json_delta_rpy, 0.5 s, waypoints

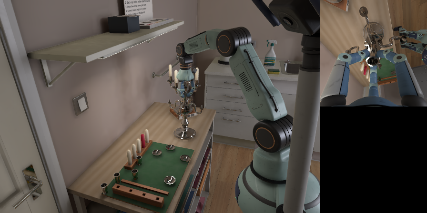R 439 -346 267, 0 1 -100, -64 77 1, 22, tips 0 -20 146, 15 9 146, -17 10 147. Base. Camera 82 816 775, 37 -82 -43, -92 -39 -4

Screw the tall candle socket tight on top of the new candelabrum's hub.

{"arm": {"position": {"x": -3.8, "y": 0.6, "z": -1.8}, "rotation": {"roll": -0.9, "pitch": -1.8, "yaw": 0.1}, "grip": 0.05, "thumb": {"thumb_x": 0.0, "thumb_y": 14.0, "thumb_z": -6.0}, "index": {"index_x": -13.0, "index_y": -9.0, "index_z": -7.0}, "middle": {"middle_x": 16.0, "middle_y": -12.0, "middle_z": -9.0}}, "base": {"forward": 0.0, "left": -0.1, "turn_left": 0.0}}
